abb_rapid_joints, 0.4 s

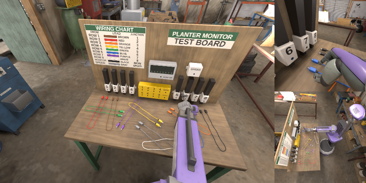R joints 29 76 47 -40 -44 107, 590 -380 913, 52 -10 -85, -22 -97 -2, 14, tips 15 24 122, 15 71 123, 6 36 87, -9 32 78, -18 32 70. Torso joints 705. Base. Camera 37 154 1692, 73 -14 -67, -19 -98 0
MoveAbsJ [29.0,75.9,47.5,-40.4,-43.8,106.9], vmax, fine, tool0;
g_MoveTo 14.0;
Set_thumb [14.7,24.5,122.3];
Set_index [15.1,70.7,123.0];
Set_middle [6.2,36.3,87.0];
Set_ring [-8.7,31.7,77.9];
Set_little [-18.4,32.2,70.1];
Set_torso [705.4];
Set_base [0.0,0.0,0.0];

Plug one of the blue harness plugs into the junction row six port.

MoveAbsJ [28.7,73.2,79.5,-43.0,-42.9,111.1], vmax, fine, tool0;
g_MoveTo 13.0;
Set_thumb [14.7,26.0,122.3];
Set_index [15.1,69.2,123.0];
Set_middle [6.1,36.6,87.2];
Set_ring [-8.7,31.6,77.3];
Set_little [-17.9,32.2,71.2];
